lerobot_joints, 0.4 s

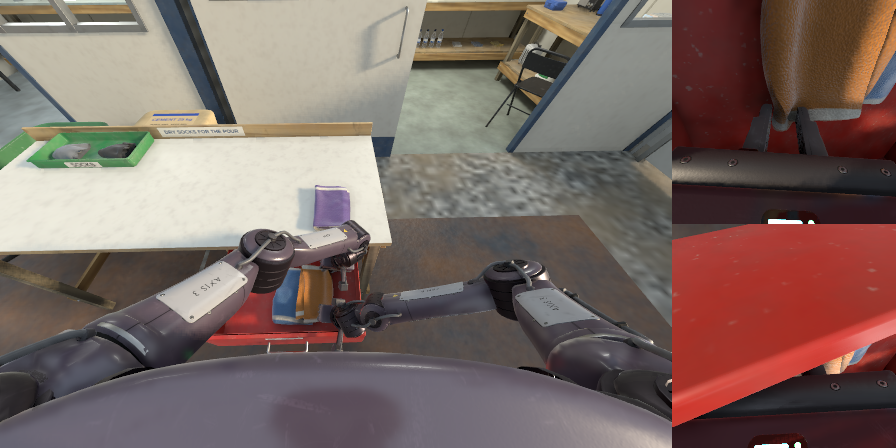R joints 46 25 -113 93 -8 -43 127, 331 27 714, 33 33 -88, -1 94 34, 26. L joints 57 -15 -115 30 -65 -25 143, 483 29 714, 17 34 -92, -1 94 35, 26. Torso joints 807. Base. Head 0 54. Camera 128 -1 1508, 58 0 -81, 0 -100 0
{"right_j1.pos": 45.6, "right_j2.pos": 25.0, "right_j3.pos": -113.3, "right_j4.pos": 92.8, "right_j5.pos": -8.0, "right_j6.pos": -42.6, "right_j7.pos": 126.5, "right_grip.pos": 24, "left_j1.pos": 56.9, "left_j2.pos": -15.1, "left_j3.pos": -114.8, "left_j4.pos": 30.4, "left_j5.pos": -65.4, "left_j6.pos": -24.7, "left_j7.pos": 142.8, "left_grip.pos": 23, "t1.pos": 807.2, "forward.pos": 0.0, "left.pos": 0.0, "turn_left.pos": 0.0, "pan.pos": -0.1, "tilt.pos": 54.3}

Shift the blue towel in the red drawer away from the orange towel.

{"right_j1.pos": 45.8, "right_j2.pos": 25.4, "right_j3.pos": -112.8, "right_j4.pos": 93.7, "right_j5.pos": -8.7, "right_j6.pos": -43.1, "right_j7.pos": 126.7, "right_grip.pos": 24, "left_j1.pos": 57.8, "left_j2.pos": -14.1, "left_j3.pos": -114.3, "left_j4.pos": 32.9, "left_j5.pos": -66.1, "left_j6.pos": -25.1, "left_j7.pos": 143.9, "left_grip.pos": 23, "t1.pos": 807.3, "forward.pos": 0.0, "left.pos": 0.0, "turn_left.pos": 0.0, "pan.pos": 0.0, "tilt.pos": 54.3}
